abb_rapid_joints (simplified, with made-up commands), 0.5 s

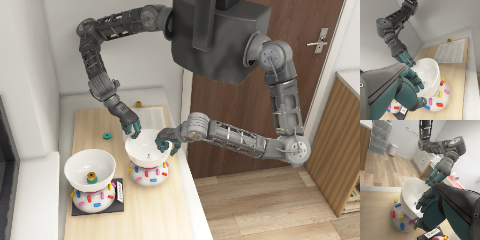R joints 17 68 -42 130 88 -56 -48, 326 -163 182, 0 7 -100, 0 100 7, 20, tips 15 31 124, 23 66 125, 6 66 125, -10 41 58. L joints 19 34 -44 126 61 -75 -32, 329 16 186, 0 -7 -100, 2 100 -7, 21, tips 15 -31 124, 23 -67 126, 6 -67 125, -10 -42 58. Torso joints 458. Base. Camera 1212 577 1183, -67 -39 -63, -54 84 4
T_ROB_R: MoveAbsJ [17.4,67.9,-42.1,129.7,88.2,-55.8,-47.9], v10, fine, tool0;
T_ROB_R: g_MoveTo 19.9;
T_ROB_R: Set_thumb [14.9,30.6,123.9];
T_ROB_R: Set_index [23.0,65.5,125.1];
T_ROB_R: Set_middle [5.8,65.6,124.9];
T_ROB_R: Set_ring [-9.9,41.4,58.0];
T_ROB_L: MoveAbsJ [18.7,33.7,-44.2,125.9,61.4,-75.3,-32.0], v10, fine, tool0;
T_ROB_L: g_MoveTo 20.7;
T_ROB_L: Set_thumb [15.0,-30.9,124.1];
T_ROB_L: Set_index [23.2,-66.7,125.7];
T_ROB_L: Set_middle [6.1,-66.5,125.4];
T_ROB_L: Set_ring [-10.2,-42.1,57.8];
Set_torso [458.4];
Set_base [0.0,0.0,0.0];

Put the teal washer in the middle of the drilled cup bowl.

T_ROB_R: MoveAbsJ [19.5,69.4,-39.7,132.4,90.9,-57.9,-45.3], v80, fine, tool0;
T_ROB_R: g_MoveTo 30.6;
T_ROB_R: Set_thumb [14.9,24.7,124.3];
T_ROB_R: Set_index [23.8,69.3,125.1];
T_ROB_R: Set_middle [6.1,70.3,125.1];
T_ROB_R: Set_ring [-9.9,40.0,65.9];
T_ROB_L: MoveAbsJ [21.6,33.1,-43.0,128.5,63.4,-78.9,-28.4], v80, fine, tool0;
T_ROB_L: g_MoveTo 29.9;
T_ROB_L: Set_thumb [15.0,-25.0,124.0];
T_ROB_L: Set_index [23.4,-70.0,125.4];
T_ROB_L: Set_middle [6.0,-69.8,125.2];
T_ROB_L: Set_ring [-10.2,-40.4,65.3];
Set_base [0.0,0.1,0.0];
